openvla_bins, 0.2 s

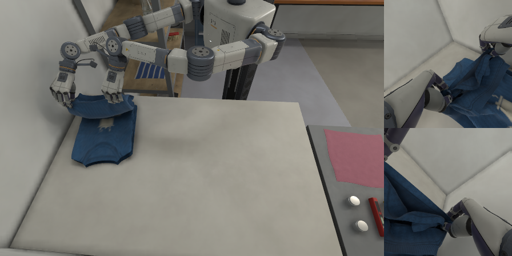R -544 -108 853, -19 75 64, -4 64 -77, 1, tips 19 40 125, 21 57 127, 4 54 127, -13 48 122, -27 49 109. L -347 -136 846, -14 47 87, 26 -83 49, 1, tips 14 -42 122, 16 -59 125, 4 -57 125, -13 -52 122, -28 -54 109. Base. Camera 1641, -2 -54 -84

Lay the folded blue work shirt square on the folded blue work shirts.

128 132 129 120 128 128 0 128 128 128 128 128 128 128 128 128 128 128 128 128 128 128 129 134 129 129 124 134 0 128 128 128 128 128 128 128 128 128 128 128 128 128 128 128 128 128 128
